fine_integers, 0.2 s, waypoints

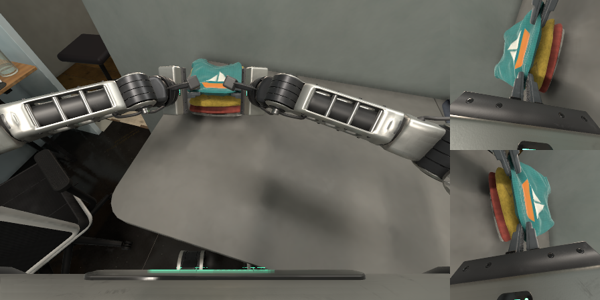R 561 -33 884, 72 40 -56, 62 -1 79, 7. L 562 87 885, 72 -41 -56, -61 0 -79, 7. Base. Head 0 56. Camera 111 0 1244, 56 0 -83, 0 -100 0
56052,-3284,88371,15929,19368,12351,671,56156,8699,88498,-15686,19523,-12446,690,0,0,0,-6,9801

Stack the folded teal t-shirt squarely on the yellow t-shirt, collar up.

56035,-3288,88371,15849,19315,12400,2371,56143,8705,88504,-15684,19522,-12450,2390,-1,-2,0,-6,9777
